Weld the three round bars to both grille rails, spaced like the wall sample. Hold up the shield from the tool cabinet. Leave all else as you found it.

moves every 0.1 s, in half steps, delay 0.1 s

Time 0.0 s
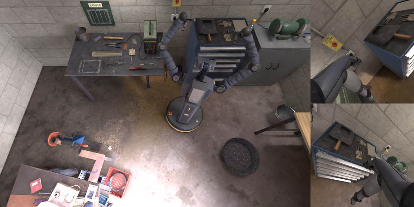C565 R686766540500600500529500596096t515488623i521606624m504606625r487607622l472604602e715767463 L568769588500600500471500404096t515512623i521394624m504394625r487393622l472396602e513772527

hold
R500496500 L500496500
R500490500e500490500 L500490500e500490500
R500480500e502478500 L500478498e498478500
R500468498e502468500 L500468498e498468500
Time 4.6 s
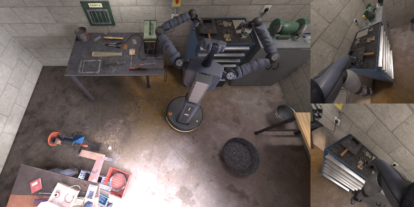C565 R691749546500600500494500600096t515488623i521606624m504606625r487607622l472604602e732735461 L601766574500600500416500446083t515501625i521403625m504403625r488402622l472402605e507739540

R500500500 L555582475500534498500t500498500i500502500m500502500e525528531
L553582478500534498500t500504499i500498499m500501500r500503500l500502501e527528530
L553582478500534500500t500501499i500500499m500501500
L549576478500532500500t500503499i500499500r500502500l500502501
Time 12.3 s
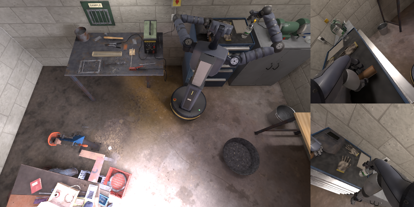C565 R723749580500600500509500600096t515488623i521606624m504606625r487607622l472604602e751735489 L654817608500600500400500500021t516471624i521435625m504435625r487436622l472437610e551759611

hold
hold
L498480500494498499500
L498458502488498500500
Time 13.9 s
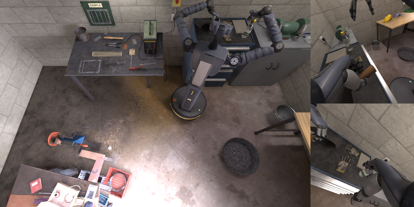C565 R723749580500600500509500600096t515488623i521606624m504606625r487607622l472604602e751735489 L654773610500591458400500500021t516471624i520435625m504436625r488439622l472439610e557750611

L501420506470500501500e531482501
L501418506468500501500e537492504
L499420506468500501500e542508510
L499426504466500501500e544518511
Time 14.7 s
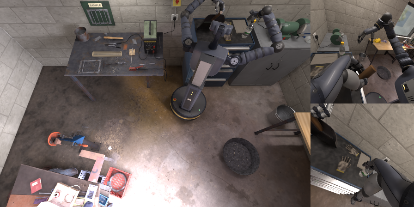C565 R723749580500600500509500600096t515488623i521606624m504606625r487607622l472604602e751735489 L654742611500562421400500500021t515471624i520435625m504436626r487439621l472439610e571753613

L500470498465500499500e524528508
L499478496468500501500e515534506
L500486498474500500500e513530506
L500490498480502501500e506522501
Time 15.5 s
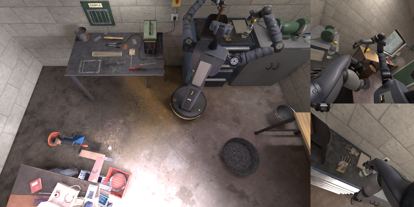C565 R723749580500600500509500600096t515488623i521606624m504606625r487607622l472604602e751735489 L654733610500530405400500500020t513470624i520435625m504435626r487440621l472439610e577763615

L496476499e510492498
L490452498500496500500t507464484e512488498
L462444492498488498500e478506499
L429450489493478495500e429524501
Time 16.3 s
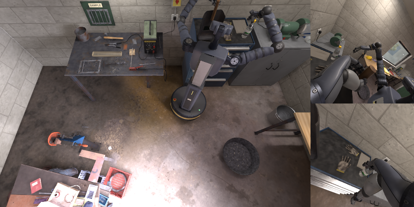C565 R723749580500600500509500600096t515488623i521606624m504606625r487607622l472604602e751735489 L635720608522523405402503478020t513470624i520435625m504435625r487440621l472439610e558770614

Re500500502 L396484482489466494500e385536453
L394484484489466494500e392532442
L393486486487466494500e401528436
L392484484487466494500e415532434
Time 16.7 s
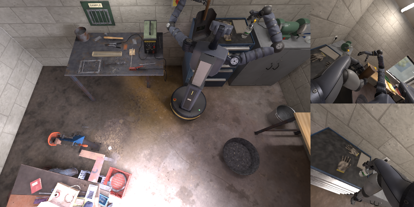C565 R723749580500600500509500600096t515488623i521606624m504606625r487607622l472604602e751735489 L613717605547513413412503453020t514470624i520435625m504436625r487440621l472439610e532777604

L398486483487468496500t507464483i500522492r501502500e429530436
L404484484489470496500e442528440
L421486486491476495500e465528459
L440490489493482497500e487528480
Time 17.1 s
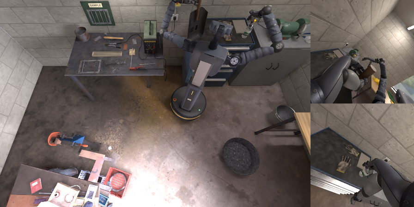C565 R723749580500600500509500600096t515488623i521606624m504606625r487607622l472604602e751735489 L591714603568503427427501432020t515470624i520435626m504436625r488440621l472439610e515783589

L467494497496490499500e499520494
Le502508500
L500498500
hold
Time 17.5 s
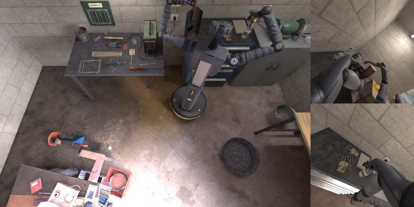C565 R723749580500600500509500600096t515488623i521606624m504606625r487607622l472604602e751735489 L583712602575500434434499425020t515470624i520434626m504436625r488440621l472439610e514786587

L500498498500500498500
hold
B500500501
B500500505
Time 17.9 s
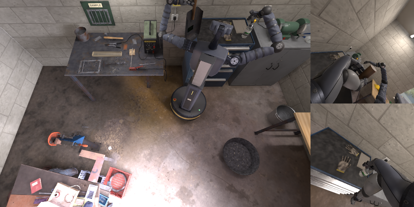C565 R723749580500600500509500600096t515488623i521606624m504606625r487607622l472604602e751735489 L583712602575500433433500425020t515470624i520434626m504436625r488440621l472439610e514787587

B500500511
B500500518
B500500524
L496498499 B500500530
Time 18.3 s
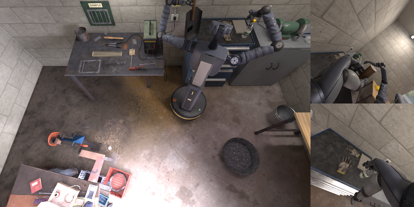C565 R720749583500600500506500600096t515488623i521606624m504606625r487607622l472604602e751735493 L580712601576500436436500424020t515470624i520434626m504436625r488440621l472439610e511787584

R498500500 B500500536
B500500542
B500500547
B500500551
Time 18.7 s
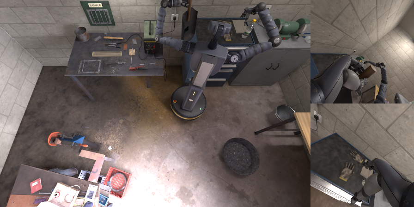C565 R708749595500600500494500600096t515488623i521606624m504606625r487607622l472604602e749735512 L567712595584500445445500416020t515470624i520434626m504436625r488440621l472439610e500787567

R498498500 B500500556
B500500561
B500500565
B500500569
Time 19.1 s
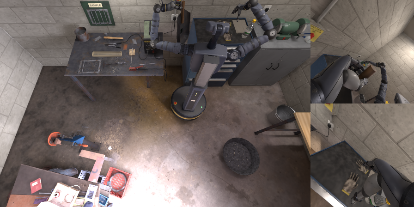C565 R692749608500600500479500598096t515488623i521606624m504606625r487607622l472604602e746735529 L552712586591500459459500409020t515470624i520434626m504436625r488440621l472439610e491787551

L500498498 B500500573
B500500576
R500500498 B500500578
B500500581
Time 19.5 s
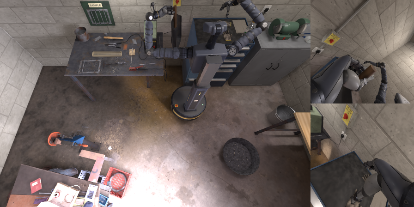C565 R665749621500600500458500591096t515488623i521606624m504606625r487607622l472604602e735735556 L534712570598500479479500402020t515470624i520434626m504436625r488440621l472439610e481787522

B500500583
L501498496 B500500584
B500500585
L502498498 B499500586
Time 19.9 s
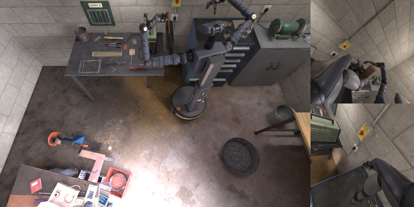C565 R628749629500600500435500576096t515488623i521606624m504606625r487607622l472604602e710735589 L516712543600500507507500400020t515470624i520434626m504436625r488440621l472439610e479787478

B499500586
B500500585
B500500585
Lt505464484i500523491r499501500 B500500583
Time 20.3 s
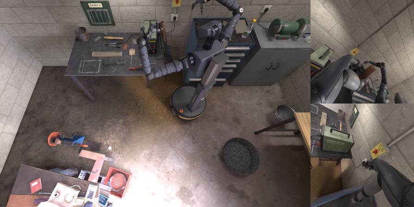C565 R598749627500600500419500559096t515488623i521606624m504606625r487607622l472604602e690735605 L508712518596500530530500404020t515470624i520434626m504436625r488440621l472439610e485787452

B500500582
B500500579
B500500577
B500500573
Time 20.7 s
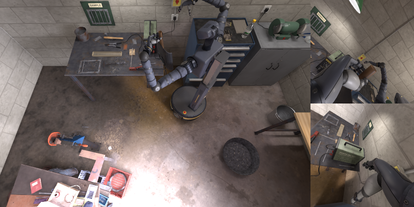C565 R562749616500600500406500535096t515488623i521606624m504606625r487607622l472604602e653735621 L505712487584500555555500416020t515470624i521435626m504436625r487439621l472439610e504787413

B500500570
B500500566
B500500562
B500500557
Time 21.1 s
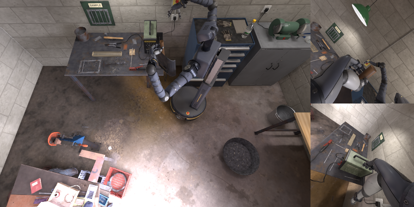C565 R540749604500600500401500517096t515488623i521606624m504606625r487607622l472604602e633735625 L508712466572500569569500428020t515470624i521435626m504436625r487439621l472439610e518787396

L500498502 B500500552
R502500502 B500500547
B500500542
B500500537
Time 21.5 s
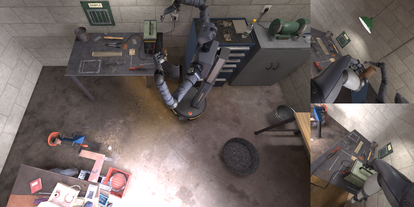C565 R523749589500600500400500501096t515488623i521606624m504606625r487607622l472604602e612735625 L514712449560500580580500440020t515470624i521434626m504436625r487439621l472439610e535787381

R502500502 B500500531
B500500525
R503500504 L503498504 B500500518
B500500512
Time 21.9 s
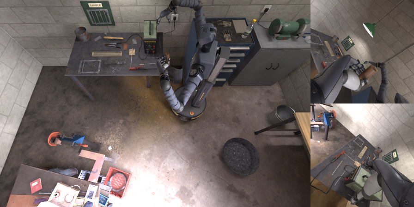C565 R515749580500600500400500491096t515488623i521606624m504606625r487607622l472604602e599735624 L519712439552500585585500448020t515470624i521434626m504436625r487439621l472439610e546787374

L501498504 B500500506
R502498502
hold
hold
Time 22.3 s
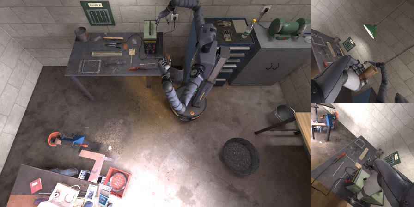C565 R513749578500600500401500489096t515488623i521606624m504606625r487607622l472604602e596735624 L520712437550500587587500450020t515470624i521434626m504436625r487439621l472439610e549787372

hold
B495500494
B482500481
R506498501 Lm500511496 B469501467
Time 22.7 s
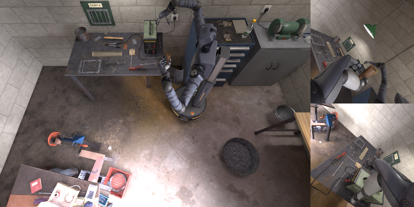C565 R514749579500600500401500490096t515488623i521606624m504606625r487607622l472604602e597735624 L520713437551500586586500449020t515470624i521434626m504436625r487439621l472439610e549787372

L516494502 B465501461
B472501469
B486500486
L482504499
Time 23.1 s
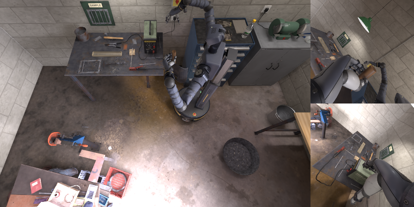C565 R539748585499600500400499500096t515488623i521606624m504606625r487607622l472604602e623735622 L531711444560501580580501440020t514470624i521434626m503435625r487439622l472439610e549787376

hold
hold
hold
hold
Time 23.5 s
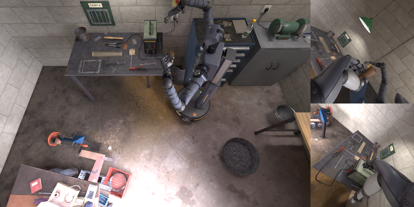C565 R535749585500600500400500500096t515488623i521606624m504606625r487607622l472604602e624735621 L527713443559500581581500441020t513470624i521435625m503435625r486438622l472439610e550787376

hold
hold
hold
Lt507465483r501503499
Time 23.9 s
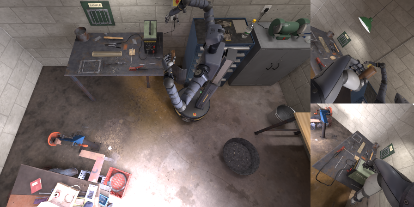C565 R536749585500600500400500500096t515488623i521606624m504606625r487607622l472604602e624735621 L528712444559500581581500441019t514470624i521435625m503436625r487438622l472439610e550787376

hold
Ri499500500m500493500r500499500
Ri497500500m500467494r500480501l501492504
Ri495500500m501445473r501448487l503463506
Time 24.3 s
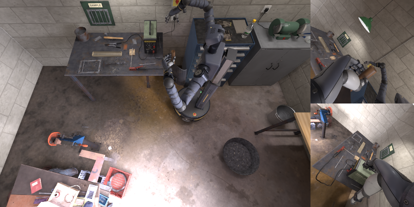C565 R536749585500600500400500500096t515488623i520606624m504592625r487600622l472602603e624735621 L528712444559500581581500441019t515470624i521435625m503436625r487439622l472439610e550787376

Rm502451457r502439457l507440486
Ri497500500m502475462r502461448l506449460
Rm501493480r502488463l506477456
Rm500498493r501499489l501497473
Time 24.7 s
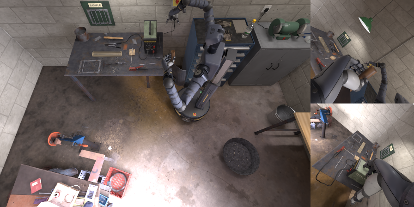C565 R536749585500600500400500500072t515488623i515605624m506544581r490540575l480539578e624735621 L528712444559500581581500441019t515470624i521435625m503436625r487439622l472439610e550787376

Rm500500495r500500498l500500490
Rm500500496r500500498l500500496
R500500498498500500500
R501502494494502501500r500500498
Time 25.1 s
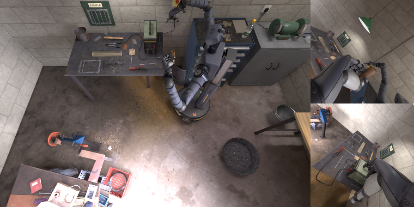C565 R536749585500600500400500500072t515488623i515605624m506544575r490540568l479539560e624735621 L528712444559500581581500441019t515470624i521435625m503436625r487439622l472439610e550787376

R500502490486506500500
R499504482478508499500
R496506476472510500500
R495506470465512499500
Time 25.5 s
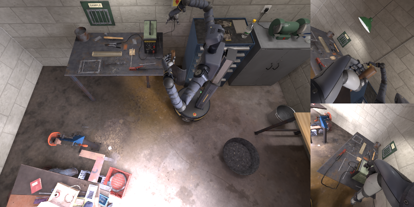C565 R536749581500599487400500504072t515488623i515605624m506544574r490540567l479539560e624736622 L528712444559500581581500441019t515470624i521435625m503436625r487439622l472439610e550787376

R497502466457516497500
R496500462448520494500
R496494460442522493500
R497488454436522490500
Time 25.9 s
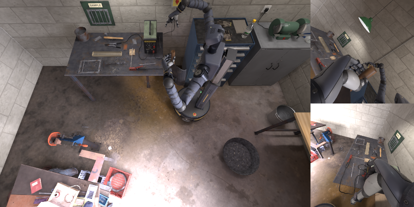C565 R535750572499589455402507516072t515488623i515605624m506544574r490540567l479539560e624740624 L528712444559500581581500441019t515470624i521435625m503436625r487439622l472439610e550787376

R496476446423522486500
R494458436410522480500
R492436434395520476500
R491416445384518469500e490544512
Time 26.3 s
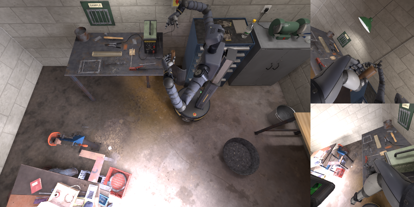C565 R533741557496548412407531521072t515488623i515605624m506543574r490540567l479539560e624745626 L528712444559500581581500441019t515470624i521435625m503436625r487439622l472439610e550787376

R487402468374518459500e494548513 Lt507465484r500502500
R482400501369516450500e496546511
R475406534366514442500e500546510
R466422566362512434500e504548510
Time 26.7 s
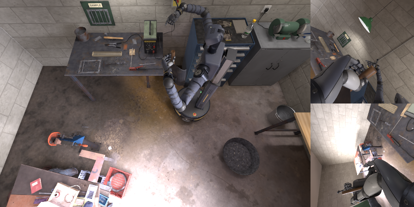C565 R529717553484460410425564485072t515488623i515605624m506543574r490540567l479539560e623754628 L528712444559500581581500441019t515470624i521435625m503436625r487439622l472439610e550787376

R458446592362508430500e503548508 Lr501503499
R449476613359504427500
R446512624359500425500
R448548623359500425500
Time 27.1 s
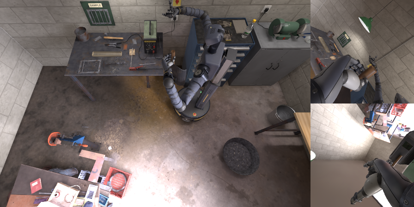C565 R518706576444419483456547423072t515488623i515605624m506543574r490540567l479539560e624764630 L528712444559500581581500441019t515470624i521435625m503436625r488439622l472439610e550787376

R455580616361500426500
R465608601366500430500
R476628583370502431500
R489640562378508434500
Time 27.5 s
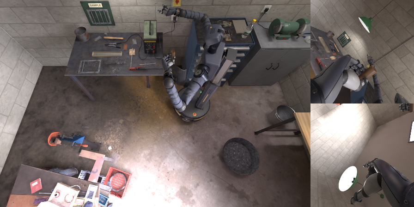C565 R507728602412478542463475410072t515488623i515605624m506543574r490540567l479539560e627773631 L528712444559500581581500441019t515470624i521435625m503436625r488439622l472439610e550787376

R503642546393512436500
R515640534410514439500
R526632526426516443500
R537622519439516445500
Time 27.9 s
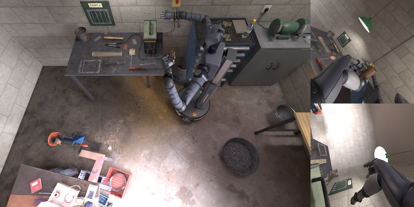C565 R509761612423552538436443449072t515488623i515605624m506543574r490540567l479539560e631777631 L528712444559500581581500441019t515470624i521435625m503436625r488439622l472439610e550787376

R542612512447516447500
R545598505454516452500e520492501
R547582501461514457500e520488501
R546566499468510464500
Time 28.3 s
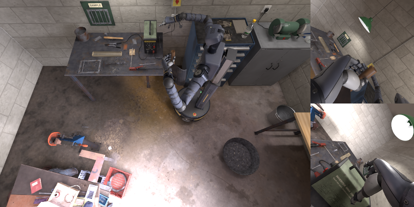C565 R521788613457589516411460481072t515488623i515605624m506543574r490540567l479539560e638776631 L528712444559500581581500441019t515470624i521435625m503436625r488439622l472439610e550787376

R542556498473508468500
R536544496478508473500
R530532495483506480500
R522522497488504486500
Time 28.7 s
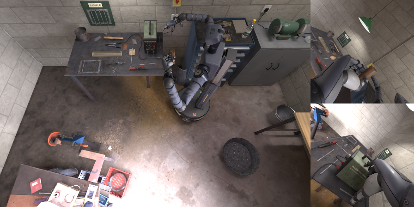C565 R529798612474597503404474491072t515488623i515605624m506543574r490540567l479539560e640776631 L528712444559500581581500441019t515470624i521435625m503436625r488439622l472439610e550787376

R512512498493502491500
R504504499
hold
hold
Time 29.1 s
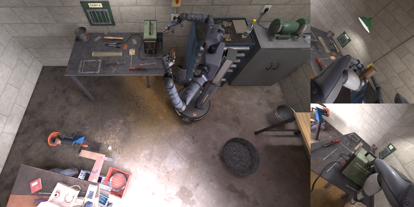C565 R531800611479598498402479493072t515488623i515605624m506543574r490540567l479539560e641776631 L528712444559500581581500441019t515470624i521435625m503436625r488439622l472439610e550787376

R496514515t500503501i500492502
R492528528t500511502i500484501
R489536536t500511501i500485497
R490538538t500511500i500489492
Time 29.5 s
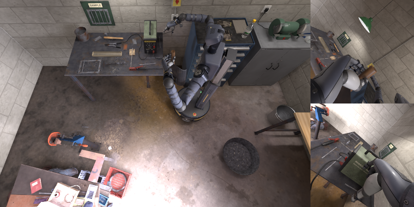C565 R530804615479598498402479493058t515495625i515592625m506543574r490540567l479539560e641776631 L528712444559500581581500441019t515470624i521435625m503436625r488439622l472439610e550787376

R490538538t500509496i501488483
R489538536t500510490i501489486e496502501
R489538536t500512483i501491492
R490536538t500510486i501491498
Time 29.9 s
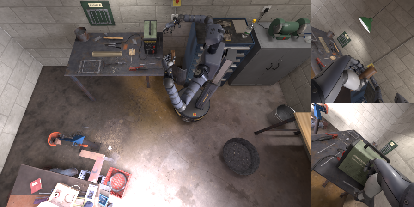C565 R527813624479598498402479493033t516512615i516575608m506543574r490540567l479539560e640778631 L528712444559500581581500441019t515470624i521435625m503436625r488439622l472439610e550787376

R490538538t501511492i501489500
R490538538t501510497i500495500
R489540536t502511499i501496500
R487538534t501508500
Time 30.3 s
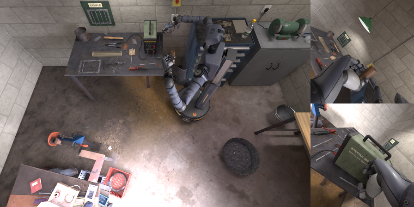C565 R525821631479598498402479493017t517523606i517566608m506543574r490540567l479539560e638780631 L528712444559500581581500441019t515470624i521435625m503436625r488439622l472439610e550787376

R489538532t500499499i501494498m500500499r500501498l500500499
R488538528t500497500i500499500m500500501r500500499l500501500
R488538526t500501500m500500501
R487536522l500500501
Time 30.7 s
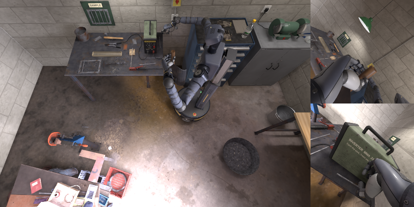C565 R522829638479598498402479493013t517526606i518563607m506543574r490540566l478539559e634783630 L528712444559500581581500441019t515470624i521435625m503436625r488439622l472439610e550787376

R487536518t500502499i500498499
R486536516t500508497i501491496m500500497r500501498l501500498
R486534514t500501500i500501500m500500499r500501500l501500500
R487534510m500500501r500500501
